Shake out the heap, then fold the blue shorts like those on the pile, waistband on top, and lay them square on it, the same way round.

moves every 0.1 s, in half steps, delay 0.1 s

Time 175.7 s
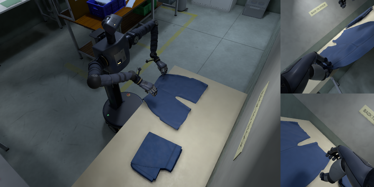C550 R505787487524597491590475464056t515512624i521582625m504582625r488583622l473585609e413714454 L537833583528587459452550572000t520454622i531444626m504450625r487453622l473451609e518751681

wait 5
R500500502
R499504508506500500500
R499508514514502501500
R498512520522504502500
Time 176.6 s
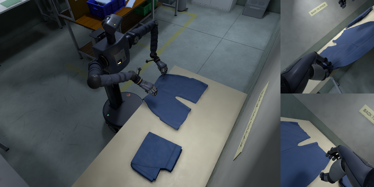C550 R505788488524597492590475464056t515512624i521582625m504582625r488583622l473585609e413715454 L537832583528587459452550572000t520454622i531444626m504450625r487453622l473451609e518751681

R498516528530504504500
R499518538538506505500
R498516546546510506500
R498512552554512506500
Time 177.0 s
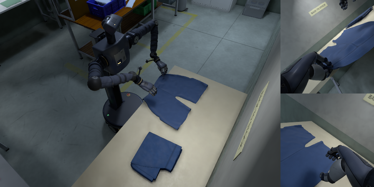C550 R504791495521597513589487456056t515512624i521582625m504582625r488583622l473585609e413718453 L537832583528587459452550572000t520454622i531444626m504450625r487453622l473451609e518751681

R501506556562514507500
R503498560568516508500
R505488563574520508500e495532490
R511476561582524509500e495536490
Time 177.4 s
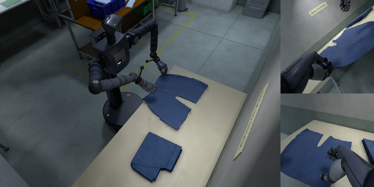C550 R505792509520583553583514447056t515512624i521582625m504582625r488583622l473585609e413725450 L537832583528587459452550572000t520454622i531444626m504450625r487453622l473451609e518751681

R518462554588526509500e493542489
R523450542592530510500e489546489
R528438524597534512500e487548491
R536430503603538513500
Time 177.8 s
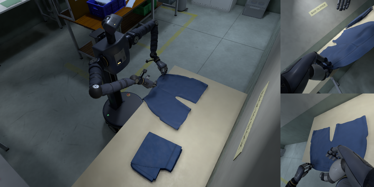C550 R509782523530536588570554454056t515511624i521582625m504582625r488583622l473585609e412734448 L537833583528587459452550572000t520454622i531444626m504450625r487453622l473451609e518751681

R542424475607542511500
R545426446609546511500
R545434417611548511500
R544444387611550511500
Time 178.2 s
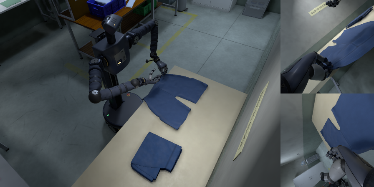C550 R519763517558469575554584493056t515511624i521582625m504582625r488583622l473585609e408744447 L537832583528587459452550572000t520454622i531444626m504450625r487453622l473451609e518751681

R540460361610552509500e478550500
R531478340608556507500e480550502
R518498327604558505500e482540502
R507510320598558500500e486532503
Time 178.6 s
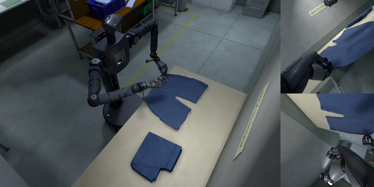C550 R528753485578438503556572541056t515511624i521582625m504582625r488583622l473585609e403755447 L537832583528587459452550572000t520454622i531444626m504450625r487453622l473451609e518751681

R497518321593556498500e490528503
R486526330589556497500e496522504
R477532342585554495500e502520504
R472534357579552493500e506514502
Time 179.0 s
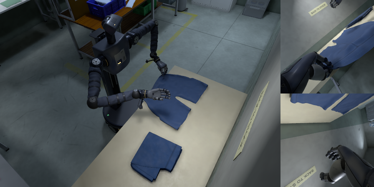C550 R527757442563463432578536552056t515511624i521582625m504582625r488583622l473585609e401761447 L537832583528587459452550572000t520454622i531444626m504450625r487453622l473451609e518751681

R468536375577548492500e508512503
R465536393575544492500e510510503
R463540411573542492500e508508503
R464544429571538492500e510508503
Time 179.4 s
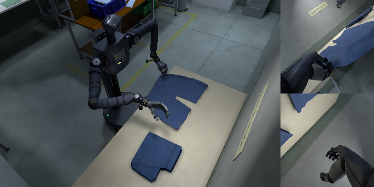C550 R519768412530511405595505531056t515511624i521582625m504582625r488583622l473585609e402764448 L537832583528587459452550572000t520454622i531444626m504450625r487453622l473451609e518751681

R466544447569534490500e510508503
R469542463567532490500e510508503
R472542476565528491500e510508503
R475538488561524491500
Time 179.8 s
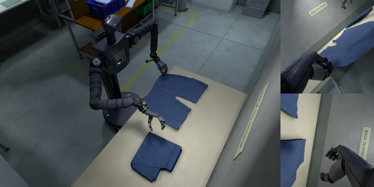C550 R510780400508558419599489502056t515511624i521582625m504582625r488583622l473585609e404765449 L537833583528587459452550572000t520454622i531444626m504450625r487453622l473451609e518751681

R480532498557520491500
R483526507555516491500
R487522511551514492500
R491516513545512494500
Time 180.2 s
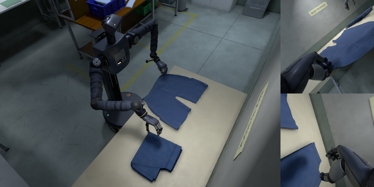C550 R505788401503588452597486480056t515511624i521582625m504582625r488583622l473585609e405766449 L537832583528587459452550572000t520454622i531444626m504449625r487453622l473451609e518751681

R493512515541510493500
R495508516535508493500
R495506514529506494500
R497504510524504496500
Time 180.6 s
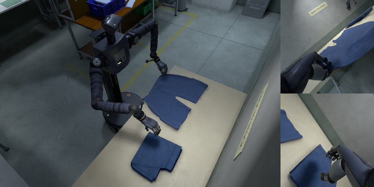C550 R503792405505598481594489469056t515511624i521582625m504582625r488583622l473585609e406767449 L537833583528587459452550572000t520454622i531444626m504449625r487453622l473451609e518751681

R499502508518504496500
R498500506512502497500
R498500504
R500498502502500500500
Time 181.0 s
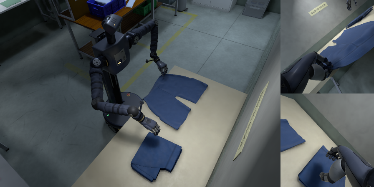C550 R503792408508600495593491465056t515511624i521582625m504582625r488583622l473585609e407767449 L537833583528587459452550572000t520454622i531444626m504449625r487453622l473451609e518751681

hold
hold
hold
hold
R502500500 L498500498 B501500502
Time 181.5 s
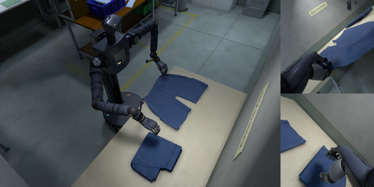C550 R503792408508600497593491465056t515511624i521582625m504582625r488583622l473585609e407767449 L537833583528587459452550572000t520454622i531444626m504449625r487453622l473451609e518751681

R506500502 L496500498500502500500 B502500505
R512500505500498500500 L496500498 B503500508
R513500507 L494500498 B504500510
R513500507500498500500 L492500495500502500500 B505500512
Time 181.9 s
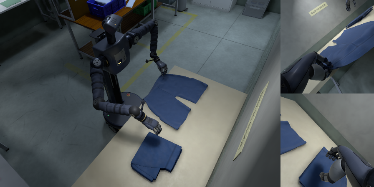C550 R507792409508600497594491466056t515511624i521582625m504582625r488583622l473585609e410767449 L537832583528587459452550572000t520454622i531444626m504449625r487453622l473451609e517751682

R511500507500498500500 L491500493500504500500 B505500514
R511500507500498500500 L491500489500506500500 B506500516
R509500507 L489500487500506500500 B507500518
R510500505500498500500 L489500483500506500500 B508500519
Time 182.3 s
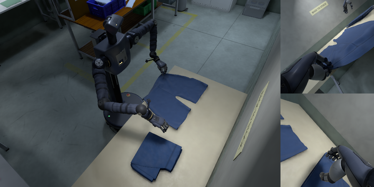C550 R517792413508600498595491471056t515511624i521582625m504582625r488583622l473585609e420767448 L537833585529587459451550572000t520454622i531444626m504449625r487453622l473451609e515753685

R510500505 L488500481500506502500 B508500520
R508500505 L486500481500508502500 B509500521
R506500504 L486500479500508500500 B509500522
R504498502500498500500 L486500477500508500500 B509500523
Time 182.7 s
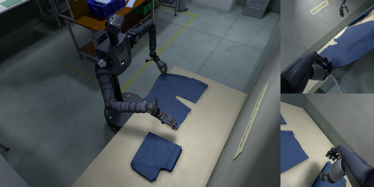C550 R534792419508600498597491478056t515511624i521582625m504582625r488583622l473585609e433767447 L537833586528587460450549571000t520454622i531444626m504449625r487453622l473451609e512756688

R504498502 L486500477500508500500 B509500523
L486498475500508500500 B510500523
R502500502 L486498473500510500500 B510500523
L486500473500510500500 B509500523
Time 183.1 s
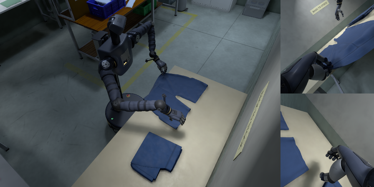C550 R549792426509600499599491486056t515511624i521582625m504582625r488583622l473585609e447767446 L537833586529587460449549571000t520454622i531444626m504449625r487453622l473451609e508760691

L486500475500508500500 B509500523
R496500500 L486498475498508500500 B509500522
R496500498 L486500475498510500500 B508500520
R494500496500502500500 L488500475500510500500 B507500518
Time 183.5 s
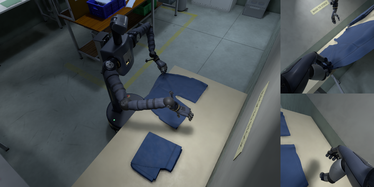C550 R563792433509600500599491493056t515511624i521582625m504582625r488583622l473585609e460767446 L537832586529587459449550570000t520454622i531444626m504449625r487453622l473451609e504765693

R493498493 L490500475500508500500 B507500517
R493500493 L490498477500506500500 B507500516
R493500493 L492500479500506500500 B506500514
R493500493500502500500 L494500481500506500500 B505500512
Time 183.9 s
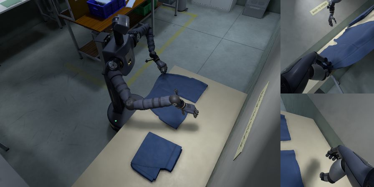C550 R573792438509600500600491498056t515511624i521582625m504582625r488583622l473585609e469767446 L537833585529587459450550571000t520454622i531444626m504449625r487453622l473451609e501769694

R491500491 L493500483500506500500 B504500509
R491498491500502500500 L495498484500506500500 B503500507
R489498491 L499498488500504500500 B502500505
R489500491500502500500 L499500490
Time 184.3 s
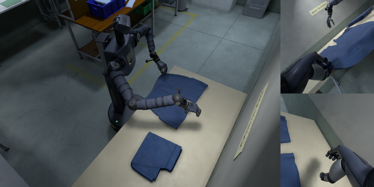C550 R577792440509600500600491499056t515511624i521582625m504582625r488583622l473585609e473767446 L537833584528587459451550572000t520454622i531444626m504449625r487453622l473451609e501772694

R491500489 L499500494500502500500
R493500491500502500500 L498500496 B500500501
L500500498500502500500 B500500503
R502500502 L500500496 B500500504
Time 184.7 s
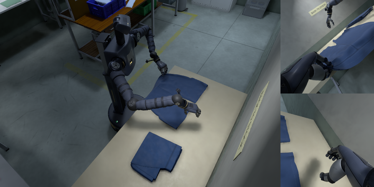C550 R576792438509600500600491498056t515511624i521582625m504582625r488583622l473585609e472768445 L537833583528587459452550572000t520454622i531444626m504449625r487453622l473451609e501773694

R505500506 L500500496 B500500506
R507500507500498500500 L500500494500502500500 B500500508
R507500509 L501498492 B500500509
R505498508 L503500490500502500500 B500500510
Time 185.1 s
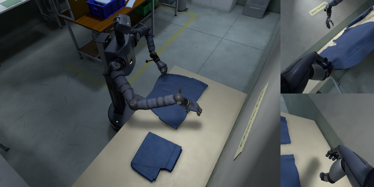C550 R579792442508600500600492501056t515511624i521582625m504582625r488583622l473585609e475768446 L537833584528587459452550572000t520454622i531444626m504449625r487453622l473451609e499774695

R505498506500498500500 L501500488500504500500 B500500512
R505500506 L501500486500504500500 B500500513
R505500506 L501500484500504500500 B500500514
R505500506 L501500482500506500500 B500500516
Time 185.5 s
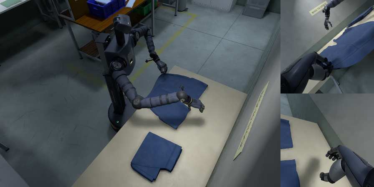C550 R585792449508600501600492505056t515511624i521582625m504582625r488583622l473585609e481768448 L537833584528587459451550571000t520454622i531444626m504449625r487453622l473451609e497776696

R505500506500498500500 L502500480500506500500 B500500517
R503500506 L504498478500506500500 B500500518
R504500504 L502500478500506500500 B500500519
R504500504 L502500476500508500500 B500500520
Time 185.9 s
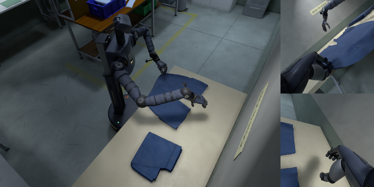C550 R592792458508600501599492511056t515511624i521582625m504582625r488583622l473585609e488768451 L537833585529587459450550571000t520454622i531444626m504449625r487453622l473451609e494778696

R502498504 L502500474500508500500 B500500520
R502498504 L504498472500508500500 B500500521
R502500504500498500500 L502498470500508500500 B500500522
R504500504 L502500470500508500500 B500500523
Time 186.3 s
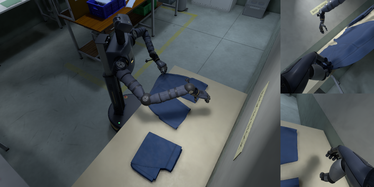C550 R600792469508600502598492517056t515511624i521582625m504582625r488583622l473585609e496768456 L537833586529587460450550571000t520454622i531444626m504449625r487453622l473451609e491780697

L504500470500508500500 B500500523
R502500504 L504498470500510500500 B500500523
L503500468500510500500e536500483 B500500524
L503500466500510500500 B500500524
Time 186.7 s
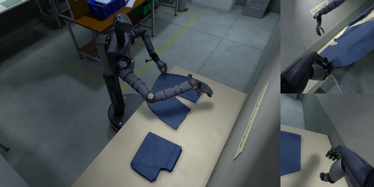C550 R607792482508600502596492525056t515511624i521582625m504582625r488583622l473585609e505767461 L537833586529587460450550571000t520454622i531444626m504449625r487453622l473451609e488782697

R502500502 L503498468500510500500 B500500524
L503498468500508500500 B500500524
R500498502 L503500466500508500500 B500500524
L505500466500510500500 B500500524
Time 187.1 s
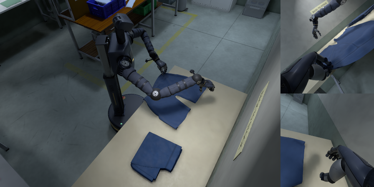C550 R614792495508600503594492532056t515511624i521582625m504582625r488583622l473585609e514767467 L537833586529587460450550571000t520454622i531444626m504449625r487453622l473451609e487783697

L503500466500510500500 B500500524
L503500468500510500500 B500500523
R498500498 L503498468500510500500 B500500523
L505498468500510500500 B500500522
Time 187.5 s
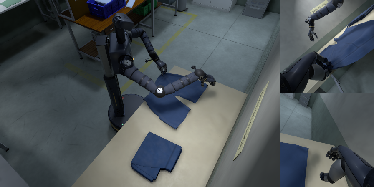C550 R619792507508600504592492538056t515511624i521582625m504582625r488583622l473585609e522767473 L537833586529587460450550571000t520454622i531444626m504449625r487453622l473451609e485783696

R498500498 L503500468500510500500 B500500522
R498500496 L503500468500508500500 B500500521
R498500496 L504498470500508500500 B500500520
R498500496 L502500470500508500500 B500500519
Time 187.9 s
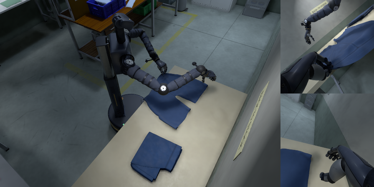C550 R623792521507600504589492545056t515511624i521582625m504582625r488583622l473585609e528768478 L537833586529587460450550571000t520454622i531444626m504449625r487453622l473451609e484783695

R499500494 L502498470498508500500 B500500518
R499498494 L502500472500508500500 B500500517
R499498494500502500500 L502500474500508500500 B500500516
R499500494 L502500476500506500500 B500500515
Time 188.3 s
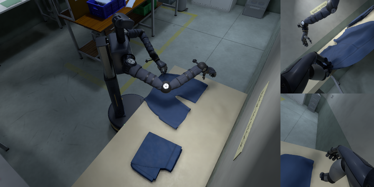C550 R626792530507600505586492550056t515511624i521582625m504582625r488583622l473585609e533768483 L537833585529587459451550571000t520454622i531444626m504449625r487453622l473451609e483783694

R499500494 L502500478500506500500 B500500514
R499500494 L502498480500506500500 B500500513
R499500492500502500500 L502498480500506500500 B500500511
R497500492 L501500482500506500500 B500500510
